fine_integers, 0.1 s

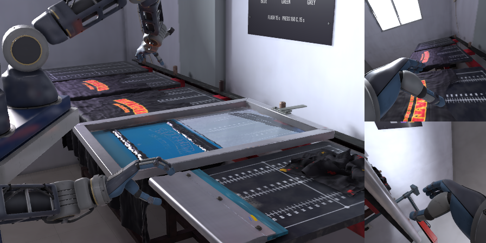R 616 -143 970, 91 10 -41, 37 26 89, 58, tips 13 4 105, 18 75 105, 3 75 105, -11 75 103. L 420 755 1091, 18 59 -79, 85 -49 -17, 81, tips 12 11 103, 18 -89 104, 3 -90 106, -11 -90 102. Camera 780 -988 1379, -13 95 -30, 99 13 -3
61611,-14339,97003,12292,17190,9126,5827,1282,391,10463,1766,7472,10526,341,7483,10535,-1098,7468,10253,42046,75529,109082,-22908,-12343,-6421,8060,1246,1067,10309,1788,-8947,10407,296,-8956,10554,-1076,-8986,10201

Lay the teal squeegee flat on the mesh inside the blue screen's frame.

62001,-14814,94511,13064,17088,10158,5827,1287,380,10462,1734,7406,10502,339,7501,10536,-1091,7446,10233,42005,75523,109088,-22909,-12337,-6421,8055,1254,1057,10312,1793,-8966,10441,302,-8976,10551,-1001,-8991,10204
